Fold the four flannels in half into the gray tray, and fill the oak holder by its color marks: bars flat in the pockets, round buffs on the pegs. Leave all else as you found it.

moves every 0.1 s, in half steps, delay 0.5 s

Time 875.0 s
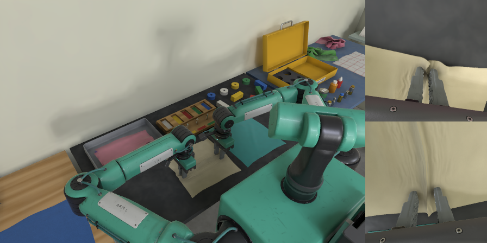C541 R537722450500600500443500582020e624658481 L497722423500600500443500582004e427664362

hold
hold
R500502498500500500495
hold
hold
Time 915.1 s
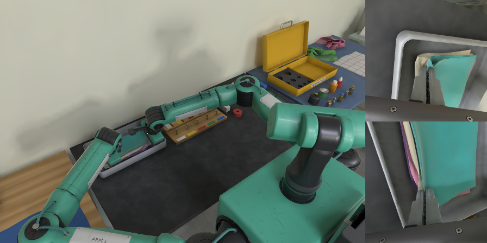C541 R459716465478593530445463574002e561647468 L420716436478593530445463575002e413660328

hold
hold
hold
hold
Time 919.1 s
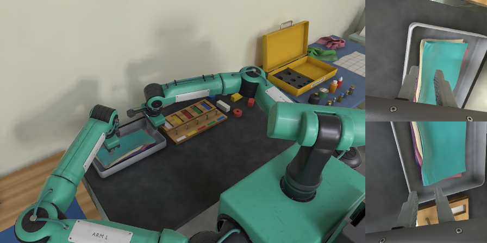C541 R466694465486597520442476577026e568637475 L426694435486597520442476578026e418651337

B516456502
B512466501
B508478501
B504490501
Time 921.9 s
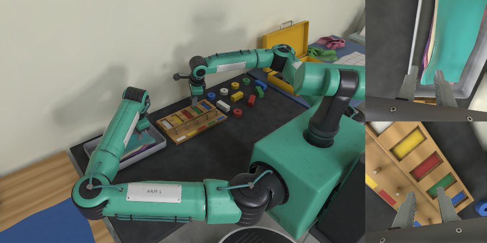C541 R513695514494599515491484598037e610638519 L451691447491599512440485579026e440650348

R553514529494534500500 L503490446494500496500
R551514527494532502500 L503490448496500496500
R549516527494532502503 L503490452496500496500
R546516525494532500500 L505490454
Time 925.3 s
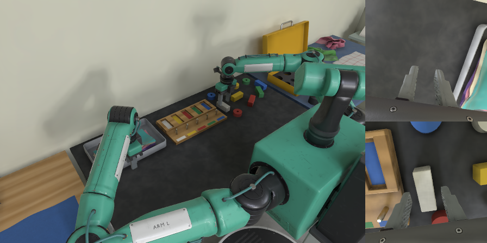C541 R552715536500600500576501565047e645649525 L451684406500600500440500580026e446650315

R502498500500500500494
hold
R502498498500500500494
R502498498
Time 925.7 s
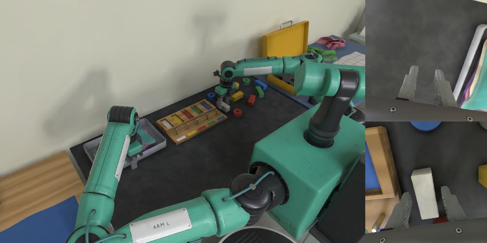C541 R552718536500600500577500564047e644651525 L451684406500600500440500580026e446650315

R502498500500500500494
hold
R502500498500500502494
hold
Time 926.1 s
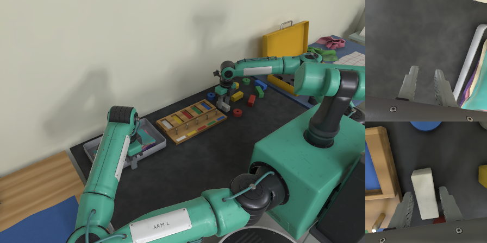C541 R552718536500600500577500564035e644651525 L451684406500600500440500580026e446650315

R502500498500500500500
hold
R502500498500500500494
hold
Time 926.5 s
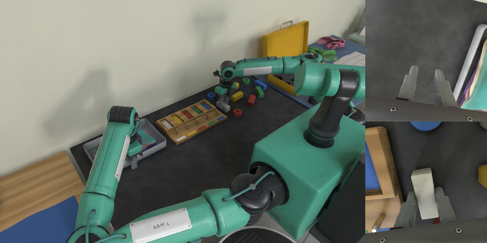C541 R552718536500600500577501564027e645651525 L451684406500600500440500580026e446650315

hold
R502484498
R502466498
R498456498
R494454496e492476498
R480452488500502500500
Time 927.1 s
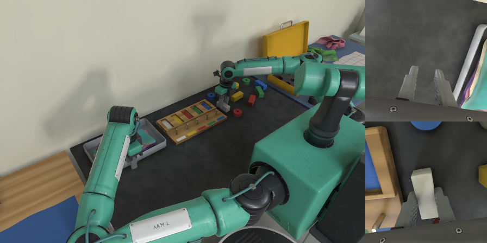C541 R552718536500600500577500564027e644651525 L451684406500600500440500580026e446650315

R468452481
R458460477
R454472475
R449482471500502500500
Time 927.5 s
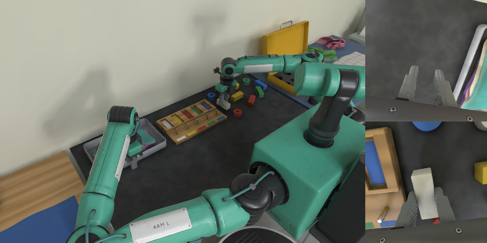C541 R551712535500600499577501564027e644647525 L452684406500600500440500580026e446650315

R443488467
R437490465500502502500e432490491
R433492463
R431492461
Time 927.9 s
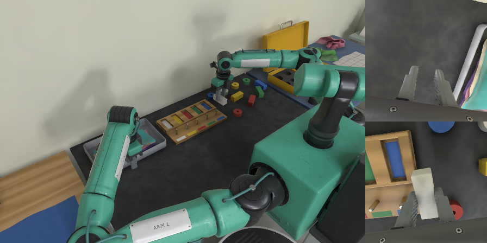C541 R543703532500600499577501564027e636644525 L451684406500600500440500580026e446651316

R429496461500502500500
R429496461
R431498461
R433500463502502502500e425496471
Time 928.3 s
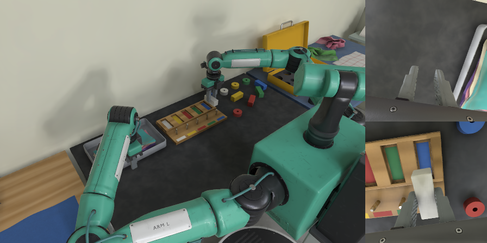C541 R530701525500600499578501562027e622642523 L451684406500600500440500580026e446650315

R435500463
R435500463500502502500
R437504465
R441504469500502500500
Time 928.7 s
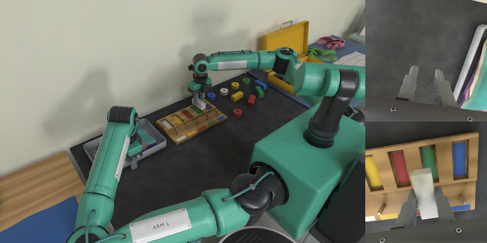C541 R513700516500600499579500562027e605643518 L451684406500600500440500580026e446650315

R447504471
R453506473
R458510475500502502500e451506465
R464518479
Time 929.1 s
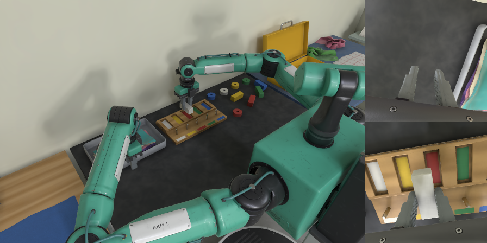C541 R497701507500600499580501561027e591643512 L451684406500600500440500580026e446650315

R468524483
R474526485
R478522486
R490512492
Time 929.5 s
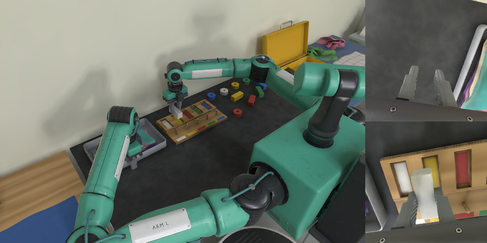C541 R486703502500600499580500560027e579645504 L451684406500600500440500580026e446650315

R500502498
hold
R504498498500502500500
hold
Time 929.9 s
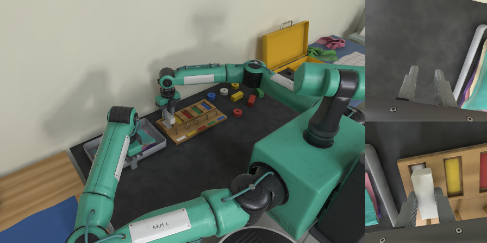C541 R479708498500600499581501559027e572648499 L451684406500600500440500580026e446650316

hold
R502498502
R502500504500498500500
R504504504
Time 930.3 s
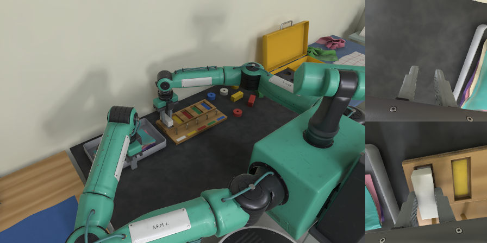C541 R478710498499600499581501559027e572649498 L451684406500600500440500580026e446650316

R504504502
R504506500
R504506500
R502508500
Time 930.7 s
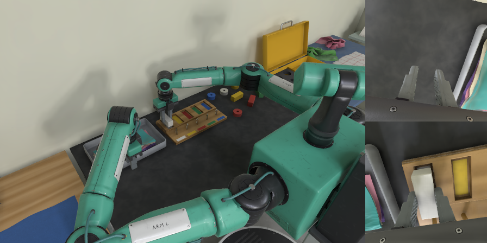C541 R478710498500600499581501559027e572649498 L451684406500600500440500580026e446650315

R502508500
R504508498
R504506498
hold
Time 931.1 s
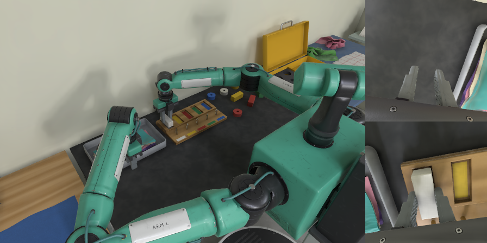C541 R478712498500600499581500559027e572650498 L451684406500600500440500580026e446650315

hold
R504500500500500500517
hold
hold
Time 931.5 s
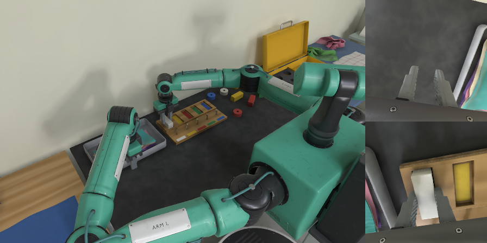C541 R478714499500600500581500559027e572651498 L451684406500600500440500580026e446650315

hold
R502496498
hold
hold
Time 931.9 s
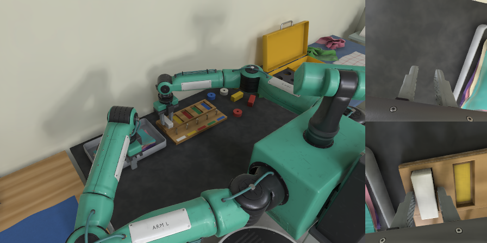C541 R478715499500600500581500559044e572652498 L451684406500600500440500580026e446650315

hold
R504484500
R504470500
R504466500500504500500
R506468500500508500500e498480496
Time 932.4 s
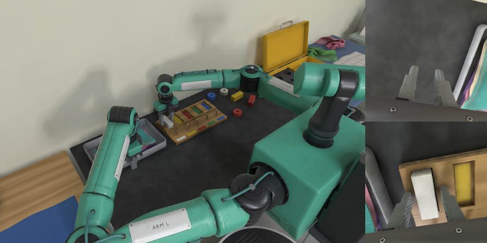C541 R478714498500600500581500559044e572652498 L451684406500600500440500580026e446650315

R508472504500510502500
R514476508500512500500
R526480515500514500500
R538482521500514500500
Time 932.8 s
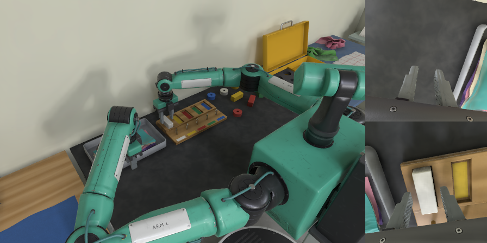C541 R478710498500600499581500558044e572649498 L451684406500600500440500580026e446650315

R544486525500514500500
R544490525500514500500
R544492525500516500500
R544494525500518500500e532490523
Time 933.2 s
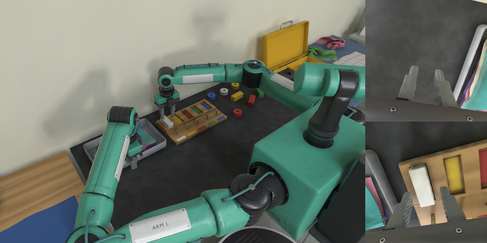C541 R482704501500600500587500550044e575646501 L451684406500600500440500580026e446650316

R547494527500518500500
R547492527500518500500
R549494529500520500500
R551494529500520500500
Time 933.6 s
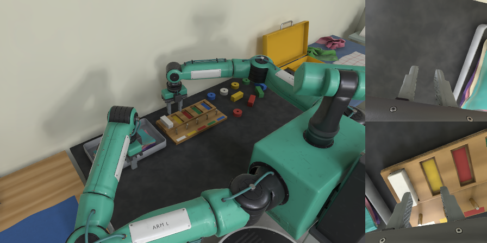C541 R490703506500600500591500541044e584644508 L451684406500600500440500580026e446650315

R551494529500520500500
R553494531500520500500
R555496531500522500500e544498519
R555498531498522500500e544496517
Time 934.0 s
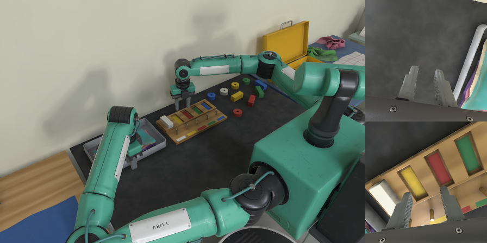C541 R500702512500600500596500527044e594642513 L451684406500600500440500580026e446650315

R555498533498522500500e544494515
R555496533500522500500
R557496533500522500500
R557498533500522500500
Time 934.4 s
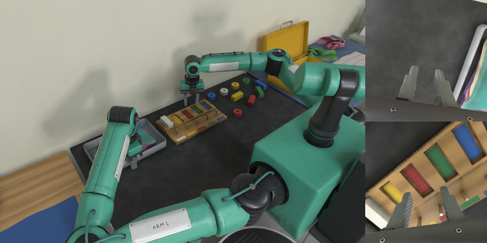C541 R511701519499600501599501511044e605642518 L451684406500600500440500580026e446650315

R555498533500522498500
R555498533500524498500
R555500533500524500500
R557500533500522500503e546500507
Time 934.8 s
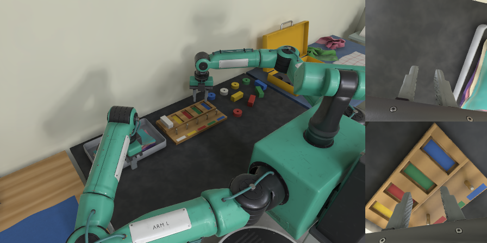C541 R522701526499600500600501494044e616641522 L451684406500600500440500580026e446650315

R557500531500522500500e542498505
R553500531500522500500e542502503
R553502531500522500500e542502501
R551500531500520500500
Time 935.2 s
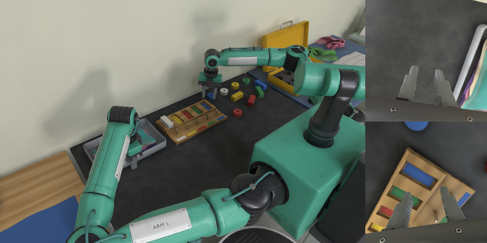C541 R535701534500600500597500474045e627641524 L451684406500600500440500580026e446650315

R549500529500520500500
R549500527500520500500
R547502527500520500500
R542502525500518500500
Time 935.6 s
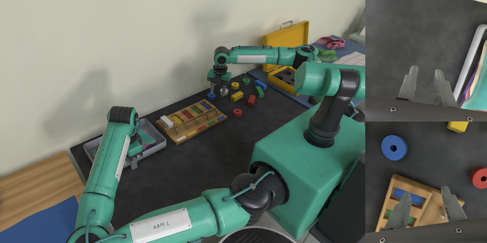C541 R547702542500600500591500459047e638641525 L451684406500600500440500580026e446650315

R540502523500518500500
R538502523500518500500
R536502521500516500500e522498498
R536504519500516500500
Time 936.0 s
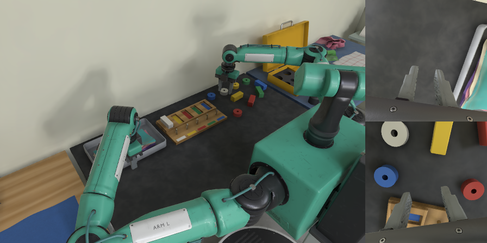C541 R556702547500600500585500447047e647642524 L452684406500600500440500580026e446650315

R532508517500514500500
R530514517500514500500
R526516515500514500500
R524518514500512500500
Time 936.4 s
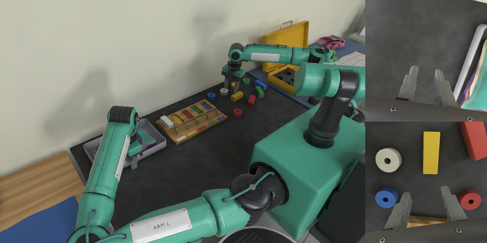C541 R564703552500600500577500436047e653642524 L452684406500600500440500580026e446650315

R522518512500510500500
R520516510502510500500
R512508506
R504500500500502500500
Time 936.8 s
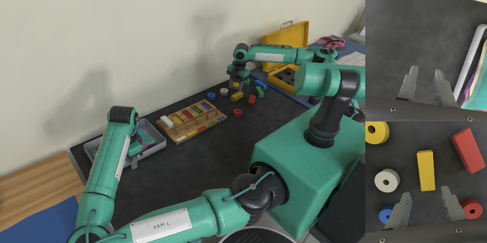C541 R571706557500600500569500427047e658644523 L452684406500600500440500580026e446650315

hold
hold
hold
hold
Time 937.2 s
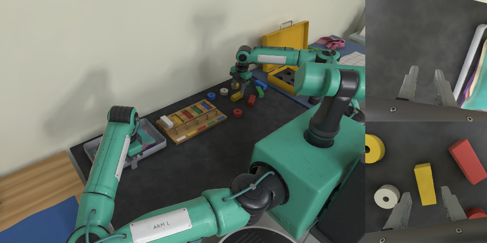C541 R574709559500600501565500424047e661646523 L452684406500600500440500580026e446650315

R502502500
R500508500
R500516498
R500520498
R500524498
R500526500e492508502
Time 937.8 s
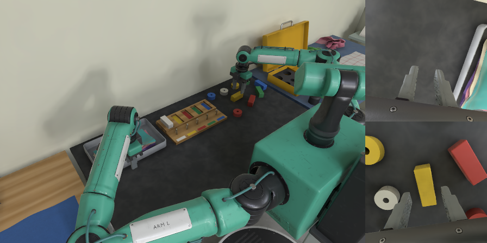C541 R574710559500600500564500423047e661646523 L452684406500600500440500580026e446650315

R500524500e490502502
R500520498500498500500e490504502
R500510498e492510502
Re496502500
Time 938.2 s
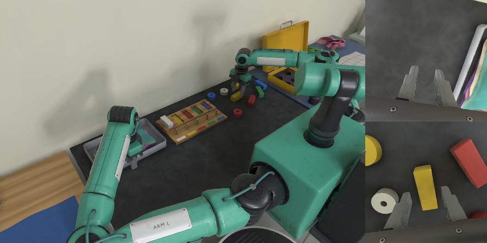C541 R574714558500600500564500423047e660648523 L452684406500600500440500580026e446650315

hold
R502498498500500500494
hold
R502500500500500500494
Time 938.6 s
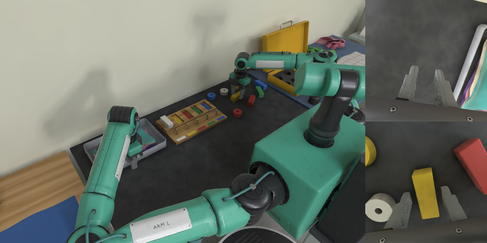C541 R573718559500600500565500424047e659649524 L452684406500600500440500580026e446650315

hold
R500498498500500500494
hold
R502498498500500500494
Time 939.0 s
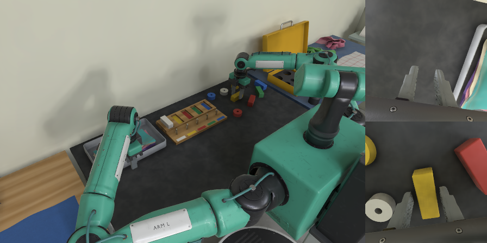C541 R573718559500600500565500424041e659648523 L452684406500600500440500580026e446651316

hold
R502498500500500500494
hold
hold
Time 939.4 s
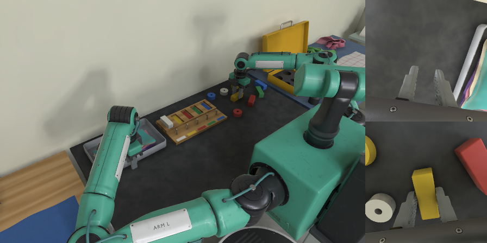C541 R573719559500600500565500424030e659648523 L452684406500600500440500580026e446651316

hold
R502488498
R502476498
R500470498500496502500
R500468496500492502500
R498468496500490500500
R494468494500488500500
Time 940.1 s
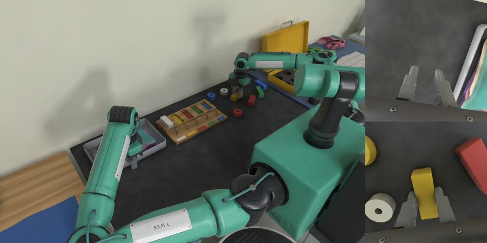C541 R573718559501600500565499424027e659648523 L452684406500600500440500580026e446651316

R488466490500488500500
R482466486500486500500
R476468482500486500500
R472472481500484500500
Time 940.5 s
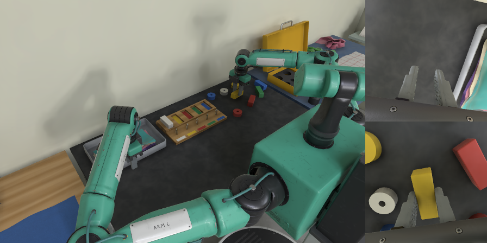C541 R573712558500600500568500427027e660646523 L452684406500600500440500580026e446651316

R470478479500484500500e470486503
R470486479500484500500
R468492477500482500500
R465494475500480500500
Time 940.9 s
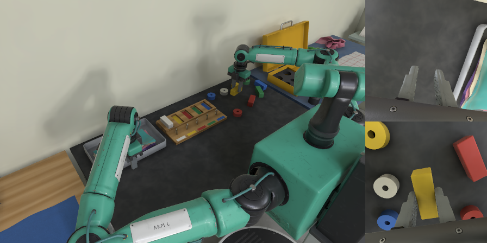C541 R569706556500600500575500434027e657644523 L452684406500600500440500580026e446651316

R463494475500482500500
R461492473500482500500
R459492473500480500500
R457494471500478502500e458496501
